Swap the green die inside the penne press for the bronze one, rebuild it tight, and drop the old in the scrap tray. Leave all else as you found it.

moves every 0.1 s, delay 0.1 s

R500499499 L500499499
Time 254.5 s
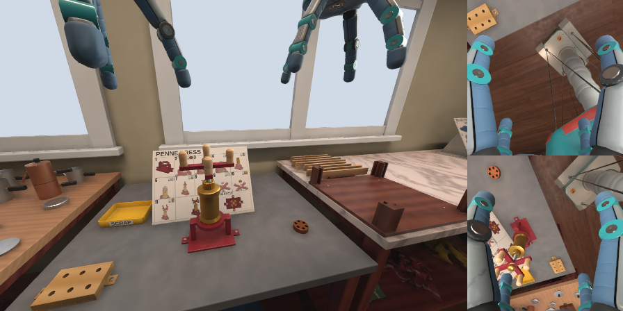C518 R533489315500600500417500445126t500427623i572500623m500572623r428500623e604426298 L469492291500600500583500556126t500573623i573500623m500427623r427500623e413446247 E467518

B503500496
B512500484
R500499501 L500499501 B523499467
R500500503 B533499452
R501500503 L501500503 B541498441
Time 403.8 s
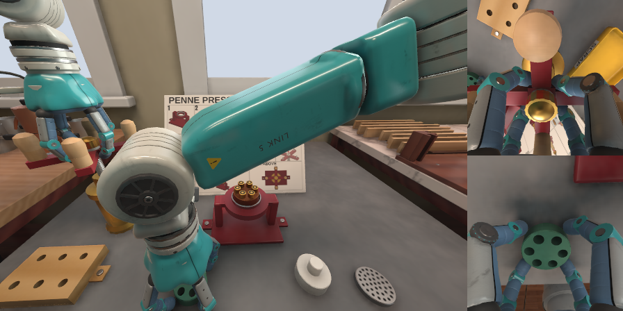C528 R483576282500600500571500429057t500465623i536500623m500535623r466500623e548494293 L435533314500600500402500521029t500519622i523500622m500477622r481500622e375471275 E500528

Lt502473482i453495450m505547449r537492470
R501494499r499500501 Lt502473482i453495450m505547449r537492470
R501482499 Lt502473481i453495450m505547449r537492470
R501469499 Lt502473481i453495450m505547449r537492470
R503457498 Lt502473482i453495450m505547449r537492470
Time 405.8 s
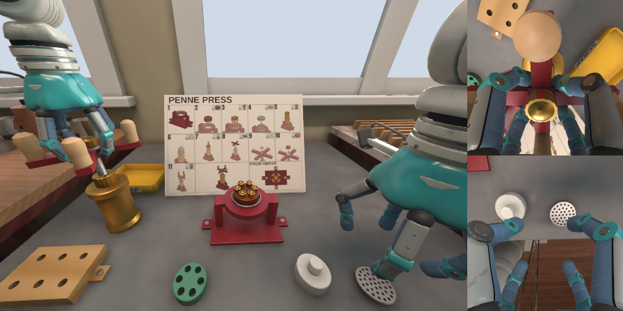C528 R548549282499600500571500429064t500461623i540500623m500539623r461500623e618470283 L435532314500600500402500521029t500519622i523500622m500477622r481500622e375470275 E500528

R512535500e503521496 Lt502473482i453495450m505547449r537492470
R504526499e497516501 Lt502473482i453495450m505547449r537492470
R500512499 Lt502473482i453495450m505547449r537492470
Lt502473481i453495450m505547449r537492470
Lt502473482i453495450m505547449r537492470
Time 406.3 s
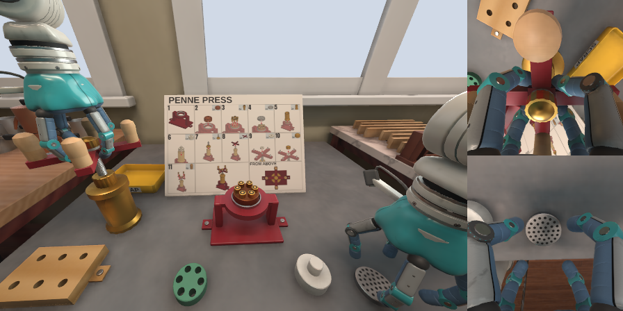C528 R557566282500600500571500429064t500461623i540500623m500539623r461500623e621479280 L435532314500600500402500521029t500519622i523500622m500477622r481500622e375471275 E500528

Lt502473482i453495450m505547449r537492470
R499502499 Lt502473482i453495450m505547449r537492470
R499511499 Lt502473482i453495450m505547449r537492470
R499519498 Lt502473482i453495450m505547449r537492470
R499520498 Lt502473482i453495450m505547449r537492470
R499516499 Lt502473482i453495450m505547449r537492470
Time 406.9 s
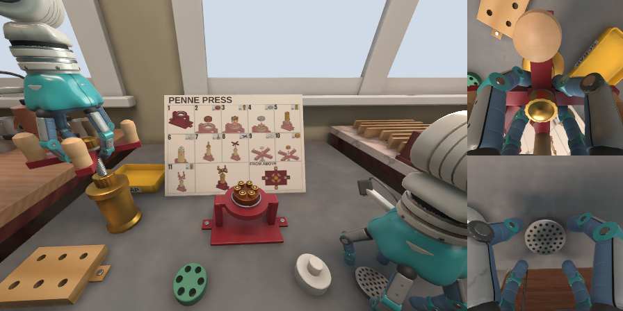C528 R557573281500600500571500429064t500461623i540500623m500539623r461500623e620483280 L435533314500600500402500521029t500519622i523500622m500477622r481500622e375471275 E500528

R500507499 Lt502473482i453495450m505547449r537492470
R501501499 Lt502473482i453495450m505547449r537492470
Lt502473482i453495450m505547449r537492470
Lt502473482i453495450m505547449r537492470
Rt500504500i495500500m500495500r505500500 Lt502473482i453495450m505547449r537492470
Lt502473482i453495450m505547449r537492470
Rt500504500i495500500 Lt502473482i453495450m505547449r537492470
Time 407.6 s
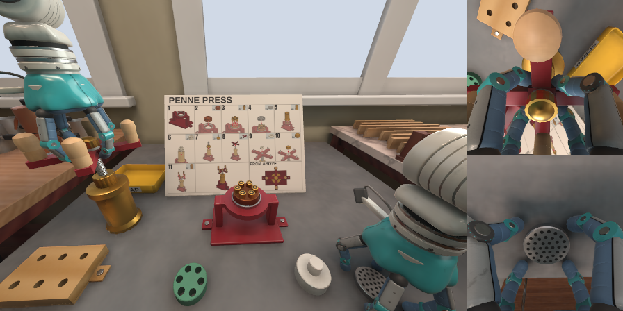C528 R557576281499600499571500430063t500462623i539500623m500538623r461500623e619486280 L435533315500600500402500521029t500519622i523500622m500477622r481500622e375471275 E500528

Rt500504500i495500500m500495500r505500500 Lt502473482i453495450m505547449r537492470
Rt500504500i495500500m500495500r505500500 Lt502473482i453495450m505547449r537492470
Rt500504500i495500500 Lt502473482i453495450m505547449r537492470
Rt500504500i495500500m500496500r505500500 Lt502473482i453495450m505547449r537492470
Rt500499500i495500500m500496500r505500500 Lt502473482i453495450m505547449r537492470
Ri499500500m500501500r505500500 Lt502473482i453495450m505547449r537492470
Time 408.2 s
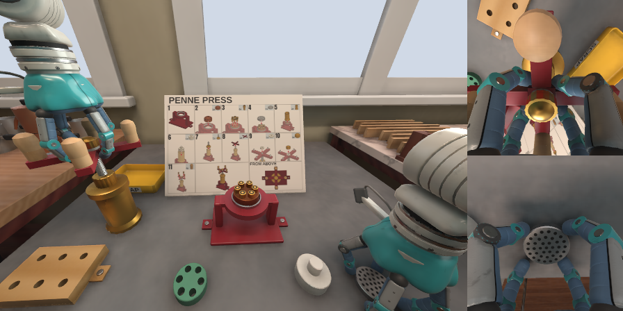C528 R557576281500600500571500429049t500469623i533500624m500530623r465500623e619486280 L435533314500600500402500521029t500519622i523500622m500477622r481500622e375471275 E500528

Rt500499500m500501500r505500500 Lt502473482i453495450m505547449r537492470
Rr505500500 Lt502473482i453495450m505547449r537492470
Rr505500500 Lt502473482i453495450m505547449r537492470
Rr505500500 Lt502473482i453495450m505547449r537492470
Rt500499500r505500500 Lt502473482i453495450m505547449r537492470
Rr505500500 Lt502473482i453495450m505547449r537492470
Rr505500500 Lt502473482i453495450m505547449r537492470
Rr505500500 Lt502473482i453495450m505547449r537492470
Rr506500500 Lt502473482i453495450m505547449r537492470
Lt502473482i453495450m505547449r537492470
Rr506500500 Lt502473482i453495450m505547449r537492470
Rr506500500 Lt502473482i453495450m505547449r537492470
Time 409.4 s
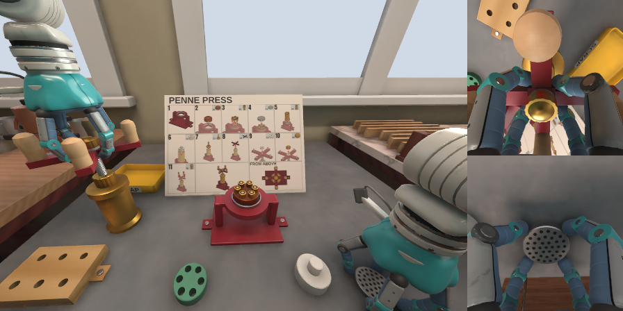C528 R557576281499600499571500430052t500466623i534500624m500531623r471500624e619486280 L435533315500600500402500521029t500519622i523500622m500477622r481500622e375471275 E500528

Rr507500499 Lt502473482i453495450m505547449r537492470
Rt500510497i484500495m500485495r516500494 Lt502473481i453495450m505547449r537492470
Rt500525490i464500482m500466482r535500480 Lt502473481i453495450m505547449r537492470
Rt500534480i452500465m500455466r546500463 Lt502473482i453495450m505547449r537492470
Rt500534480i451500464m500455465r546500462 Lt502473482i453495450m505547449r537492470
R500497499m500456466r545500463 Lt502473482i453495450m505547449r537492470
R500488499r544500464 Lt502473482i453495450m505547449r537492470
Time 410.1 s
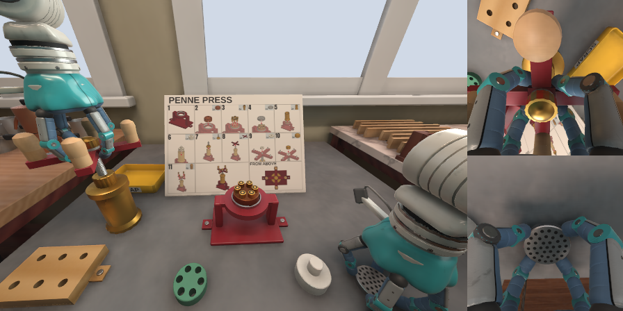C528 R557576281500600500571500429043t500471622i532500622m500527621r475500622e619486280 L435532314500600500402500521029t500519622i523500622m500477622r481500622e375471275 E500528

R500477499 Lt502473482i453495450m505547449r537492470
R501465499e504474500 Lt502473482i453495450m505547449r537492470
R499457499 Lt502473481i453495450m505547449r537492470
R494454502 Lt502473482i453495450m505547449r537492470
R487456507 Lt502473482i453495450m505547449r537492470
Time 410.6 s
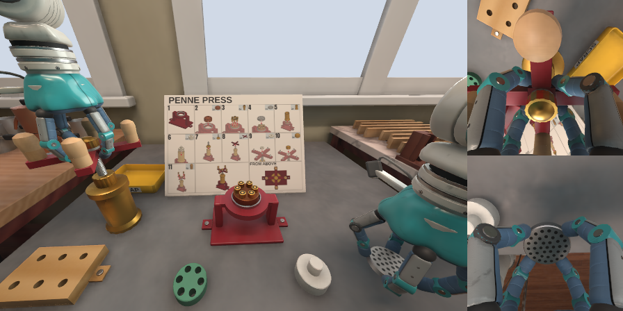C528 R556560282500600500571500429043t500471622i532500622m500527621r475500622e621476280 L435533314500600500402500521029t500519622i523500622m500477622r481500622e375471275 E500528

R477463513 Lt502473482i453495450m505547449r537492470
R467473519 Lt502473482i453495450m505547449r537492470
R460486523e463496525 Lt502473482i453495450m505547449r537492470
R458494524e457499525 Lt502473482i453495450m505547449r537492470
R458497524e457502521 Lt502473482i453495450m505547449r537492470
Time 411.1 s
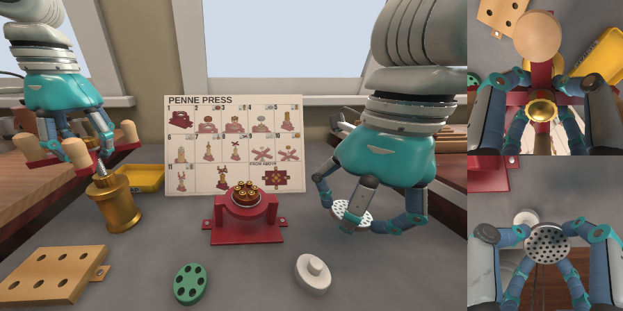C528 R540546292500600499571500429043t500471622i532500622m500527621r475500622e610468288 L435532314500600500402500521029t500519622i523500622m500477622r481500622e375470275 E500528

R458498525e458505518 Lt502473481i453495450m505547449r537492470
R457498525501500500500e457507515 Lt502473482i453495450m505547449r537492470
R458498524 Lt502473482i453495450m505547449r537492470
R461497523 Lt502473482i453495450m505547449r537492470
R467500519 Lt502473481i453495450m505547449r537492470
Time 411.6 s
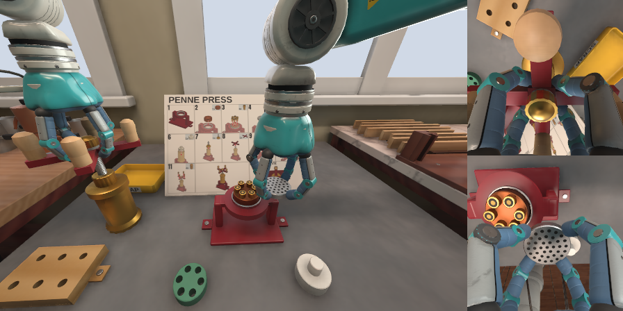C528 R518545305500600500571500429043t500471622i532500622m500527621r475500622e586470297 L435532315500600500402500521029t500519622i523500622m500477622r481500622e375470275 E500528

R476503513 Lt502473482i453495450m505547449r537492470
R486505507 Lt502473482i453495450m505547449r537492470
R494502502 Lt502473482i453495450m505547449r537492470
R499499500i451500464m501456467 Lt502473482i453495450m505547449r537492470
Lt502473482i453495450m505547449r537492470
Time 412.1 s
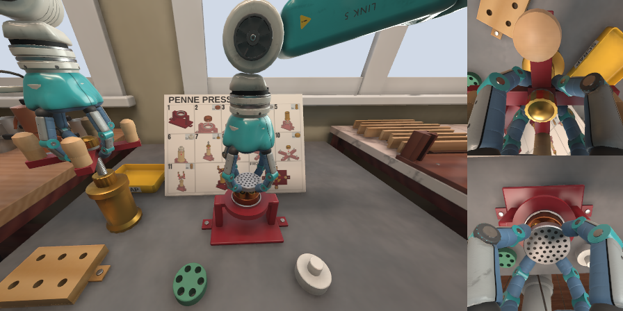C528 R507547312500600500571500429043t500471622i532500622m500527621r475500622e574473299 L435532314500600500402500521029t500519622i523500622m500477622r481500621e375470275 E500528

Lt502473482i453495450m505547449r537492470
R500498498 Lt502473482i453495450m505547449r537492470
R500499496m501456467 Lt502473482i453495450m505547449r537492470
R500500495m501456467 Lt502473482i453495450m505547449r537492470
R500501496m501456466 Lt502473482i453495450m505547449r537492470
R500501498m501456466 Lt502473482i453495450m505547449r537492470
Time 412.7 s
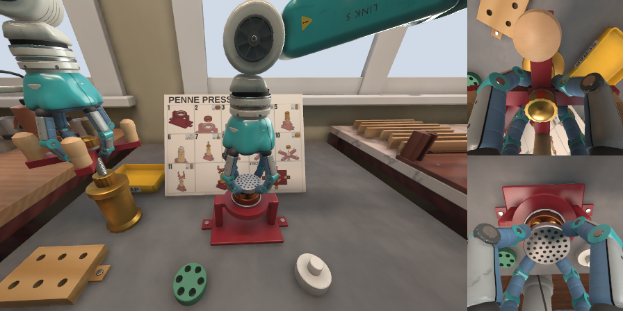C528 R507548311500600500571500429043t500471622i532500622m500527621r475500622e574473299 L435532314500600500402500521029t500519622i523500622m500477622r481500621e375470275 E500528

R500501499m502456467 Lt502473482i453495450m505547449r537492470
R500502499m502456467 Lt502473482i453495450m505547449r537492470
R500502499m502456467 Lt502473482i453495450m505547449r537492470
R500501499m502456467 Lt502473482i453495450m505547449r537492470
R500498499m502456467 Lt502473482i453495450m505547449r537492470
Rm502456467r544501465 Lt502473482i453495450m505547449r537492470
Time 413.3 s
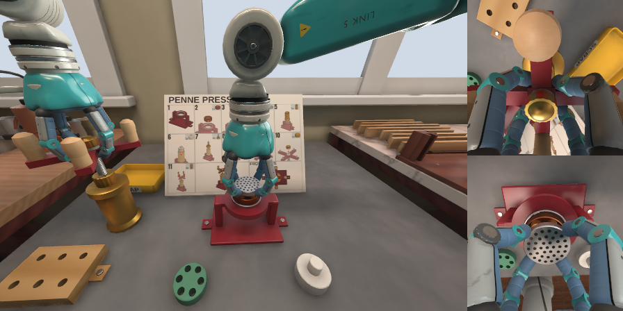C528 R507549311500600500571500429043t500471621i532500622m500527621r475500622e574474299 L435532315500600500402500521029t500519622i523500622m500477622r481500621e375470275 E500528

Rm502456467r544501465 Lt502473482i453495450m505547449r537492470
Rm502456467r544501465 Lt502473482i453495450m505547449r537492470
Rm502456467r544501465 Lt502473482i453495450m505547449r537492470
Rm502456467r544501465 Lt502473482i453495450m505547449r537492470
Rt500518493i470501487m501473488r527501487 Lt502473482i453495450m505547449r537492470
Rt500499500i499500500m500499500r501500500 Lt502473482i453495450m505547449r537492470
Rt500499500i501500500m500501500r499500500 Lt502473482i453495450m505547449r537492470
Rt500498500i502500500m500502500r498500500 Lt502473482i453495450m505547449r537492470
Rt500497500i502500500m500502500r498500500 Lt502473482i453495450m505547449r537492470
Rt500492500i507500500m500509500r488500500 Lt502473482i453495450m505547449r537492470
Rt500491501i507500500m500510500r487500500 Lt502473482i453495450m505547449r537492470
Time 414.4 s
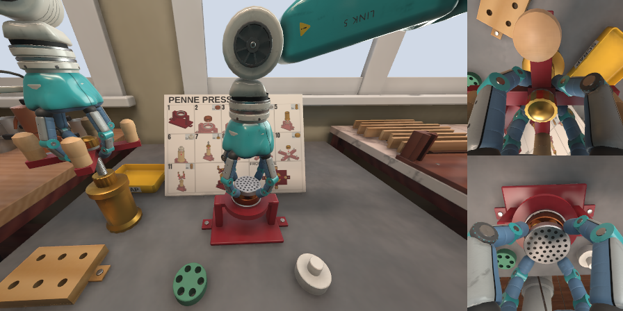C528 R507549311500600500571500429051t500467622i536500623m500531622r471500623e574474299 L435532314500600500402500521029t500519622i523500622m500477622r481500621e375470275 E500528

Rt500495501i504500500r490500500 Lt502473482i453495450m505547449r537492470
Rt500498501m500504501 Lt502473482i453495450m505547449r537492470
Lt502473482i453495450m505547449r537492470
R502494497 Lt502473482i453495450m505547449r537492470
R504485495 Lt502473482i453495450m505547449r537492470
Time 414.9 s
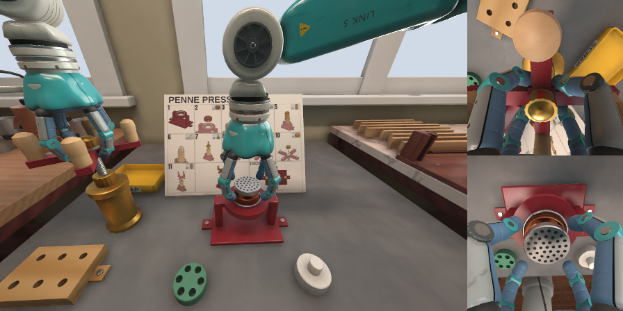C528 R507549311500600500571500429067t500460623i541500623m500540623r460500623e574474299 L435532314500600500402500521029t500519622i523500622m500477622r481500621e375470275 E500528

R511483489 Lt502473482i453495450m505547449r537492470
R522490478 Lt502473482i453495450m505547449r537492470
R530496470 Lt502473481i453495450m505547449r537492470
R533499467 Lt502473481i453495450m505547449r537492470
R533501467 Lt502473482i453495450m505547449r537492470
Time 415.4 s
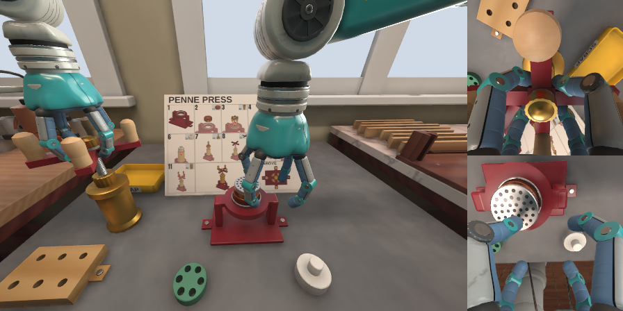C528 R517544301499600500571501429067t500460623i541500623m500540623r460500623e584470298 L435532314500600500402500521029t500519622i523500622m500477622r481500621e375470275 E500528

R533505467 Lt502473482i453495450m505547449r537492470
R529514471 Lt502473482i453495450m505547449r537492470
R522524478 Lt502473482i453495450m505547449r537492470
R513528486 Lt502473482i453495450m505547449r537492470
R506525493 Lt502473482i453495450m505547449r537492470
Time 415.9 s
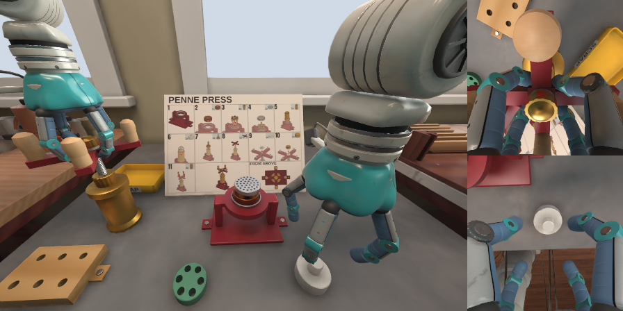C528 R532552286500600500571500429067t500460623i541500623m500540623r460500623e599473294 L435532315500600500402500521029t500519622i523500622m500477622r481500621e375470275 E500528

R502517497 Lt502473482i453495450m505547449r537492470
R500507499 Lt502473482i453495450m505547449r537492470
Lt502473482i453495450m505547449r537492470
Lt502473482i453495450m505547449r537492470
Lt502473482i453495450m505547449r537492470
R500504499 Lt502473482i453495450m505547449r537492470
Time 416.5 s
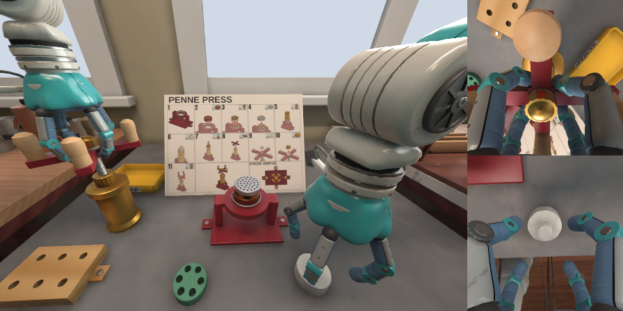C528 R533559285500600500571500429067t500460623i541500623m500540623r460500623e599479293 L435532315500600500402500521029t500519622i523500622m500477622r481500621e375470275 E500528

R499513499 Lt502473482i453495450m505547449r537492470
R499521498e495512501 Lt502473482i453495450m505547449r537492470
R500527498 Lt502473482i453495450m505547449r537492470
R500526499 Lt502473482i453495450m505547449r537492470
R500521499 Lt502473482i453495450m505547449r537492470
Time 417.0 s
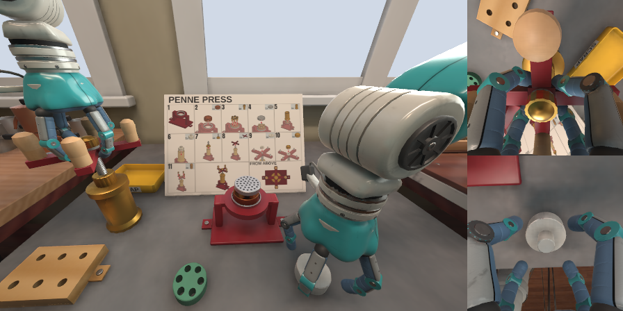C528 R533568285500600500571500429067t500460623i541500623m500540623r460500623e597484293 L435532315500600500402500521029t500519622i523500622m500477622r481500621e375470275 E500528

R499513499 Lt502473482i453495450m505547449r537492470
R500505499 Lt502473482i453495450m505547449r537492470
Lt502473482i453495450m505547449r537492470
Lt502473482i453495450m505547449r537492470
Lt502473482i453495450m505547449r537492470
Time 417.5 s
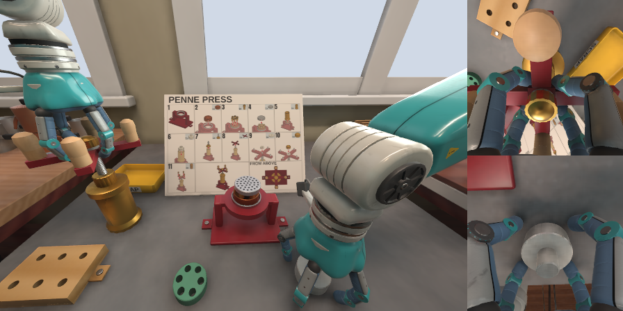C528 R533575285500600500571500429067t500460623i541500623m500540623r460500623e596489293 L435532315500600500402500521029t500519622i523500622m500477622r481500621e375470275 E500528

Rt500505500i495500500m500495500r505500500 Lt502473482i453495450m505547449r537492470
Lt502473482i453495450m505547449r537492470
Rt500505500i495500500m500495500r505500500 Lt502473482i453495450m505547449r537492470
Rt500505500i495500500m500495500r505500500 Lt502473482i453495450m505547449r537492470
Rt500505500i495500500m500494500r505500500 Lt502473482i453495450m505547449r537492470
Rt500505500i495500500m500494500r505500500 Lt502473482i453495450m505547449r537492470
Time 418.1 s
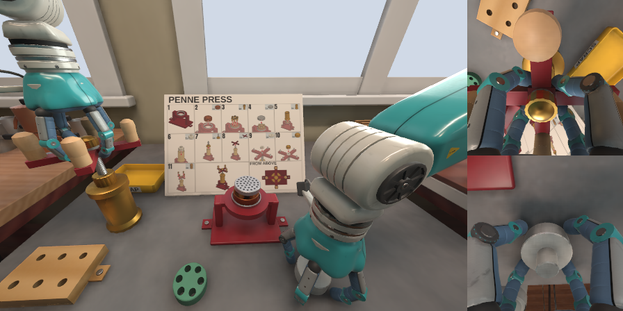C528 R533575285500600500571500429054t500467623i535500623m500534623r466500623e596489293 L435532315500600500402500521029t500519622i523500622m500477622r481500621e375470275 E500528

Rt500505500i495500500m500494500r505500500 Lt502473482i453495450m505547450r537492471
Rt500501500i501500500m500499500r505500500 Lt502473482i453495450m505547450r537492471
Ri501500500r505500500 Lt502473482i453495450m505547449r537492470
Rt500507498i490500498m500489497r508500498 Lt502473482i453495450m505547449r537492470
Rt500519493i473500490m500474489r522500491 Lt502473482i453495450m505547449r537492470
Rt500528486i461500479m500462478r534500480 Lt502473482i453495450m505547449r537492470
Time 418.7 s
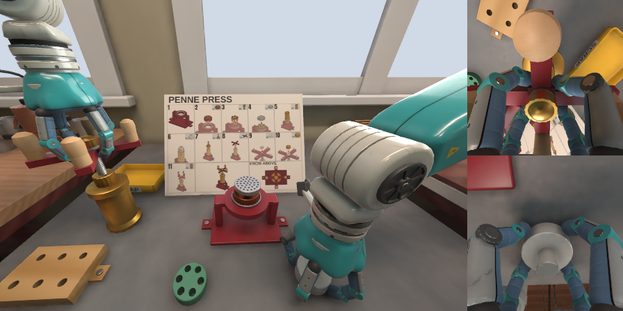C528 R533575285500600500571500429047t500470623i532500623m500530624r472500623e596489293 L435532315500600500402500521029t500519622i523500622m500477622r481500621e375470275 E500528

R500493499t500529485i460500477m500461476r536500478 Lt502473482i453495450m505547449r537492470
R500484499i461500477 Lt502473482i453495450m505547450r537492471
R500472499 Lt502473482i453495450m505547449r537492470
R500460498 Lt502473482i453495450m505547449r537492470
R499453500 Lt502473482i453495450m505547449r537492470
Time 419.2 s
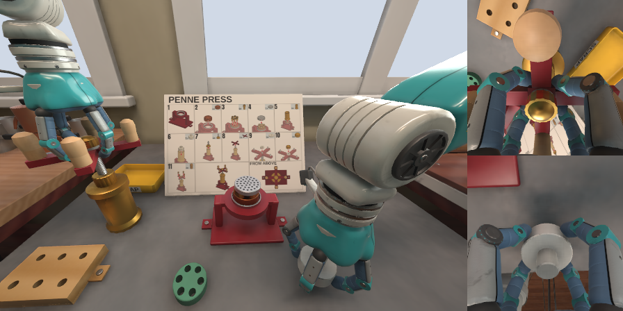C528 R533566285500600500571500429044t500472623i531500623m500529623r473500622e597485293 L435532314500600500402500521029t500519622i523500622m500477622r481500621e375470275 E500528

R496450504e502465502 Lt502473482i453495450m505547449r537492470
R488454511e493466504 Lt502473482i453495450m505547450r537492471
R478463521 Lt502473482i453495450m505547450r537492471
R471475529 Lt502473482i453495450m505547449r537492470
R466487534 Lt502473482i453495450m505547449r537492470
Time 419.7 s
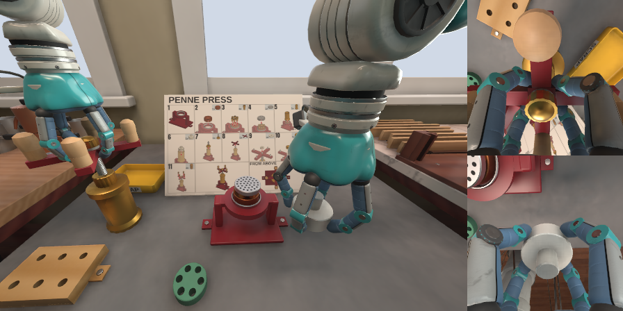C528 R525544293500600500571500429044t500472623i531500623m500529623r473500622e595469295 L435532315500600500402500521029t500519622i523500622m500477622r481500622e375470275 E500528

R465495534 Lt502473482i453495450m505547449r537492470
R467497533 Lt502473482i453495450m505547449r537492470
R473500527 Lt502473482i453495450m505547450r537492471
R482504518 Lt502473482i453495450m505547450r537492471
R490505509 Lt502473482i453495450m505547449r537492470
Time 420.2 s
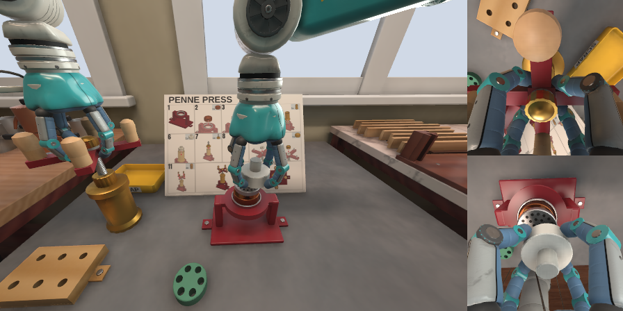C528 R509543310500600500571500429044t500472623i531500623m500529623r473500622e578470299 L435532314500600500402500521029t500519622i523500622m500477622r481500622e375470275 E500528

Lt502473482i453495450m505547449r537492470
Rm501462477 Lt502473482i453495450m505547449r537492470
Rm501462477 Lt502473482i453495450m505547450r537492471
Rt500527486m501462477 Lt502473482i453495450m505547450r537492471
Rm501462477 Lt502473482i453495450m505547449r537492470
R499499498m501462477 Lt502473482i453495450m505547449r537492470
R499500498m502462477 Lt502473482i453495450m505547449r537492470
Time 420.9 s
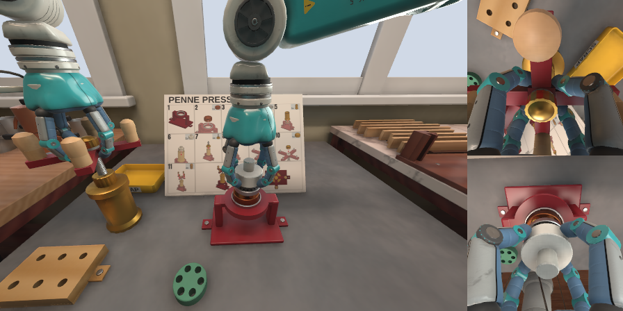C528 R507544312500600500571500429044t500472623i531500623m500529623r473500622e575471299 L435532314500600500402500521029t500519622i523500622m500477622r481500622e375470275 E500528

R499501498m502462477 Lt502473482i453495450m505547450r537492471
R500502499m502462477 Lt502473482i453495450m505547450r537492471
R500502499m502462477 Lt502473482i453495450m505547449r537492470
R500502499m502462477 Lt502473482i453495450m505547449r537492470
R500502499m502462477 Lt502473482i453495450m505547449r537492470
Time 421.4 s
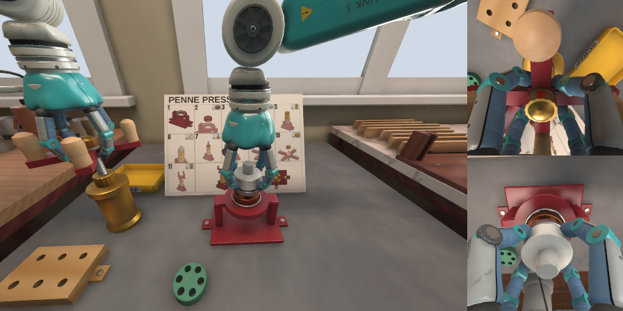C528 R507546312500600500571500429044t500472623i531500623m500529623r473500622e574472299 L435532314500600500402500521029t500519622i523500622m500477622r481500622e375470275 E500528

R500498499m502462477 Lt502473482i453495450m505547450r537492471
Rm502462477 Lt502473482i453495450m505547450r537492471
Rm502462478 Lt502473482i453495450m505547449r537492470
Rm502462477 Lt502473482i453495450m505547449r537492470
Rm502462477 Lt502473482i453495450m505547449r537492470
Rm502462477 Lt502473482i453495450m505547450r537492471
Rt500525488i464500481m502464481r532500482 Lt502473482i453495450m505547450r537492471
R501499499t500512496i482500494m501482494r516500494 Lt502473482i453495450m505547449r537492470
Rt500499500i500500501m500500501r500500501 Lt502473482i453495450m505547449r537492470
Rt500498500i501500500m500501500r499500500 Lt502473482i453495450m505547449r537492470
Rt500498500i502500500m500503500r498500500 Lt502473482i453495450m505547450r537492471
Rt500497499i503500499m500503499r497500499 Lt502473482i453495450m505547450r537492471
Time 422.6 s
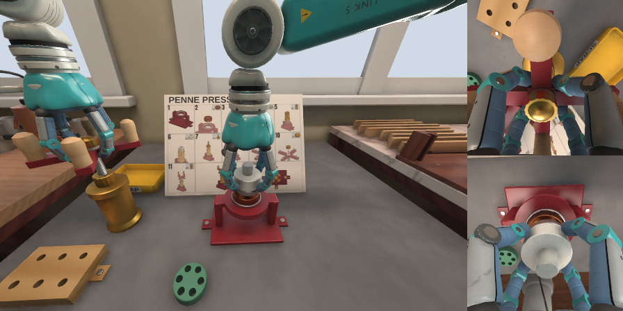C528 R507546312500600500571500429049t500469623i533500623m500531624r471500623e574472299 L435532315500600500402500521029t500519622i523500622m500477622r481500621e375470275 E500528

Rt500491500i509500500m500510500r489500500 Lt502473482i453495450m505547449r537492470
Ri507500500m500508500r489500500 Lt502473482i453495450m505547449r537492470
R500498498r492500500 Lt502473482i453495450m505547449r537492470
Lt502473482i453495450m505547450r537492471
L500495499t502473482i453495450m505547450r537492471
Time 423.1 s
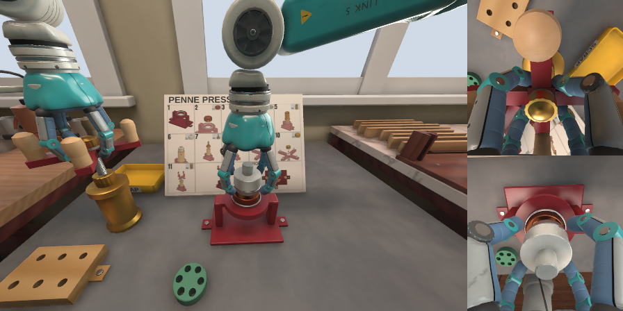C528 R507546312500600500571500429066t500460623i540500623m500540623r460500623e574472299 L435532314500600500402500521029t500519622i523500622m500477622r481500621e375470275 E500528

R500489499 L500488499t502473482i453495450m505547449r537492470
R501478499 L500478499t502473482i453495450m505547449r537492470
R504466498 L501465499t502473481i453495450m505547449r537492470
R508458497 L502456498t502473482i453495450m505547449r537492470
R520462496 L504449498t502473482i453495450m505547449r537492470
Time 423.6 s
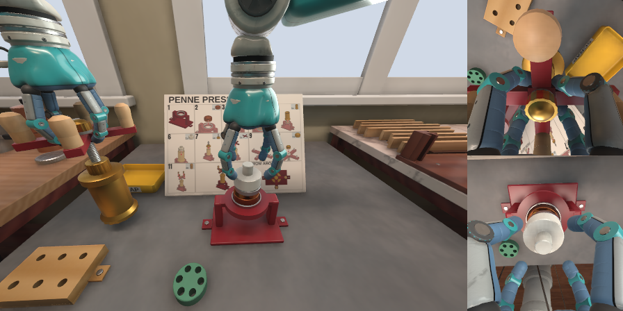C528 R508535312499600500571500429067t500460623i540500623m500540623r459500623e576468299 L435523314500600500402500521029t500519622i523500622m500477622r481500622e375467274 E500528

R536474495 L507447499t502473482i453495450m505547449r537492470
R547486494 L515448499t502473481i453495450m505547449r537492470
R550494494 L523451498t502473482i453495450m505547449r537492470
R550498494499500500500 L532457497t502473482i453495450m505547449r537492470
R550499493 L538465497t502473482i453495450m505547449r537492470
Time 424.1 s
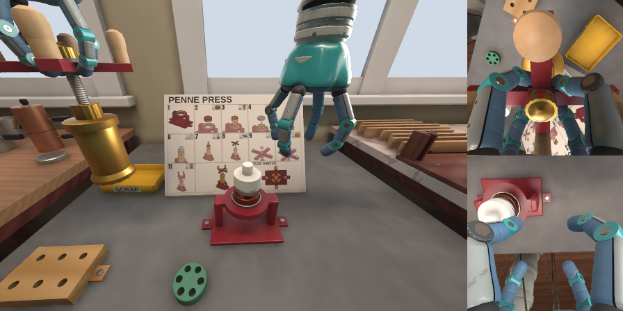C528 R529526309499600500571501429067t500460623i540500623m500540623r459500623e596460294 L443497314500600500402500521029t500519622i523500622m500477622r481500622e380456277 E500528

R550499493 L544474497t502473482i453495450m505547449r537492470
R551498494 L548482497t502473481i453495450m505547449r537492470
R550498494e538495470 L550489497t502473482i453495450m505547449r537492470
R550499493e536494467 L550493496t502473482i453495450m505547449r537492470e542484514
R549499493e533495466 L550495496t502473482i453495450m505547449r537492470e543482510
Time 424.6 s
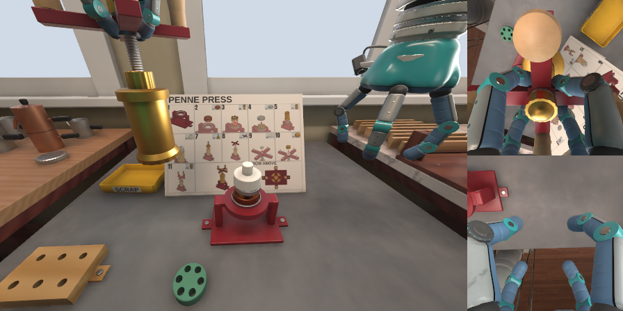C528 R555526307500600500571500429067t500460623i540500623m500540623r459500623e620458279 L465488314500600500402500521029t500519622i523500622m500477622r481500622e400449288 E500528

R547498494 L550495496t502473481i453495450m505547449r537492470e545489510
R540499495 L550496497t502473482i453495450m505547449r537492470e546496509
R531499496499500500500 L550496497t502473482i453495450m505547449r537492470e548496506
R518499497 L546500497t502473482i453495450m505547449r537492470e545497503
R506498498 L541504497t502473482i453495450m505547450r537492471
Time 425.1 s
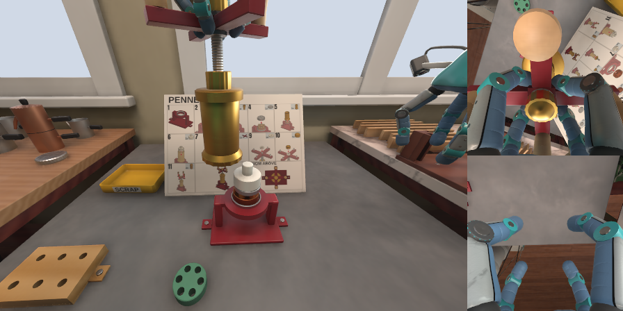C528 R579526304500600499571500429067t500460623i540500623m500540623r459500623e634456262 L496488313500600500402500521029t500519622i523500622m500477622r481500622e425444293 E500528

L526509497t502473481i453495450m505547449r537492470
R499498499 L510514498t502473482i453495450m505547449r537492470
L500510499500500500500t502473482i453495450m505547450r537492471
L498501499t502473482i453495450m505547449r537492470
Lt502473482i453495450m505547449r537492470
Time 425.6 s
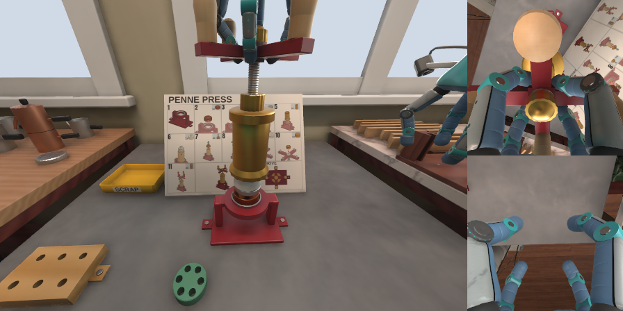C528 R580526304500600499571500429067t500460623i540500623m500540623r459500623e635456261 L505495313500600500402500521029t500519622i523500622m500477622r481500622e436447294 E500528

L500495498t502473482i453495450m505547449r537492470
Lt502473482i453495450m505547449r537492470
Lt502473481i453495450m505547449r537492470
L499497498t502473482i453495450m505547449r537492470
L498498497t502473482i453495450m505547449r537492470
L498499498t502473482i453495450m505547449r537492470
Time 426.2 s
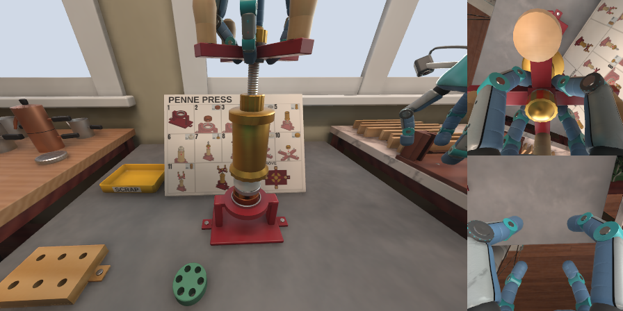C528 R580526304500600499571500429067t500460623i540500623m500540623r459500623e635456261 L505496312500600500402500521029t500519622i523500622m500477622r481500622e436447294 E500528

L499500499t502473482i453495450m505547449r537492470
L500502498t502473481i453495450m505547449r537492470
L500502498t502473482i453495450m505547449r537492470
L500501498t502473482i453495450m505547449r537492470
L500501498t502473482i453495450m505547449r537492470
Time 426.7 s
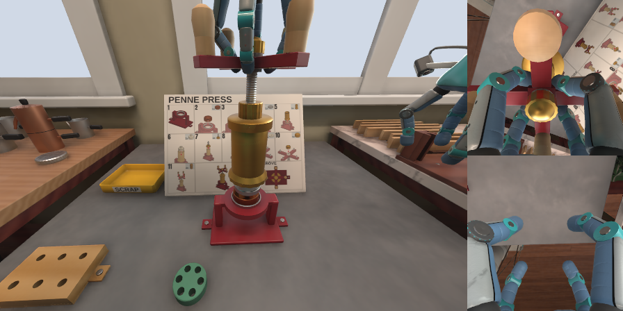C528 R580526304500600499571500429067t500460623i540500623m500540623r459500623e635456261 L505498312500600500402500521029t500519622i523500622m500477622r481500622e435449295 E500528

L500501498t502473482i453495450m505547449r537492470
L500501499t502473481i453495450m505547449r537492470
L500501499t502473482i453495450m505547449r537492470
L500501498t502473482i453495450m505547449r537492470
L500501498t502473482i453495450m505547449r537492470
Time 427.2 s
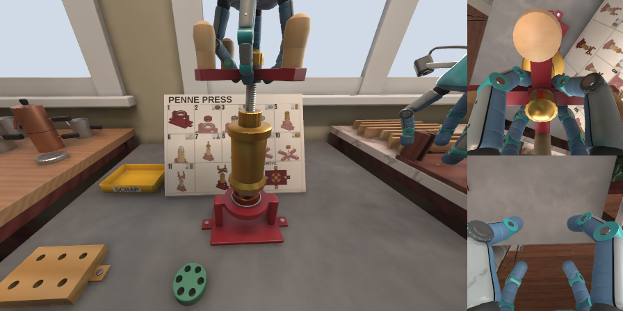C528 R580526304500600499571500429067t500460623i540500623m500540623r459500623e635456261 L505502312500600500402500521029t500519622i523500622m500477622r481500622e435450295 E500528

L500501499t502473482i453495450m505547449r537492470
L500501499t502473482i453495450m505547449r537492470
L500501498t502473482i453495450m505547449r537492470
L500501498t502473482i453495450m505547449r537492470
L500501498t502473482i453495450m505547449r537492470
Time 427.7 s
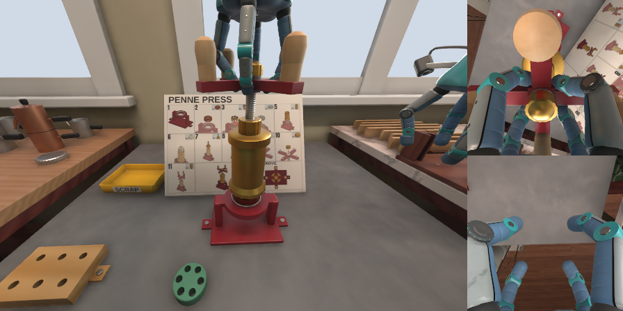C528 R580526304500600499571500429067t500460623i540500623m500540623r459500623e635456261 L505504312500600500402500521029t500519622i523500622m500477622r481500622e435452296 E500528

L500501499t502473482i453495450m505547449r537492470
L500501499t502473482i453495450m505547449r537492470
L500501498t502473482i453495450m505547450r537492471
L500501498t502473482i453495450m505547449r537492470
L500501498t502473482i453495450m505547449r537492470
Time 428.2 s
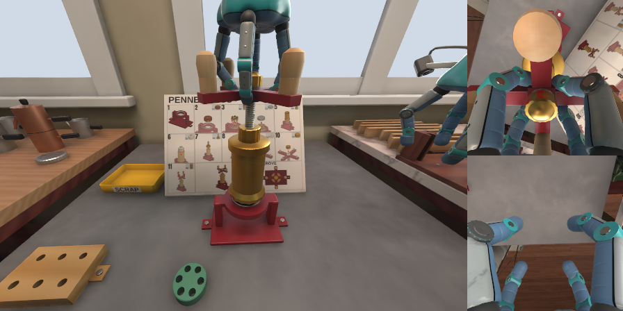C528 R580526304500600499571500429067t500460623i540500623m500540623r459500623e635456261 L505508312500600500402500521029t500519622i523500622m500477622r481500622e435453296 E500528

L500501498t502473482i453495450m505547449r537492470
L500501499t502473482i453495450m505547450r537492471
L500501499t502473482i453495450m505547450r537492471
L500501498t502473482i453495450m505547449r537492470
L499501497t500466471i452500453m500547453r543500455
